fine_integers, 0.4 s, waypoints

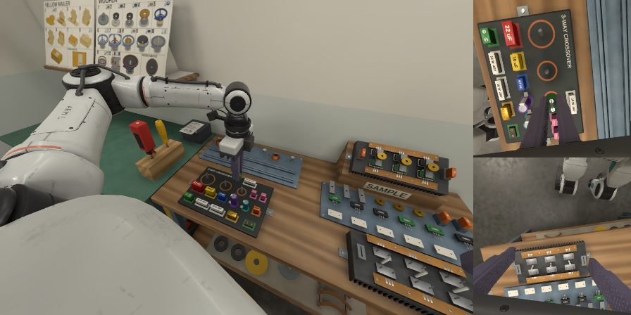R 392 -202 235, 0 0 -100, 0 100 0, 128. L 418 300 83, 1 1 -100, 96 28 1, 14. Base. Head 41 40. Camera 134 56 472, 58 50 -64, 66 -75 0
39154,-20208,23473,36,31413,19,12800,41833,30009,8332,18755,25136,192,1363,0,0,0,7171,6969

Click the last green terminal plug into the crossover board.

39164,-20203,23470,36,31407,22,12800,35015,20120,8026,18786,25148,28,0,9,-5,-3,7169,6969
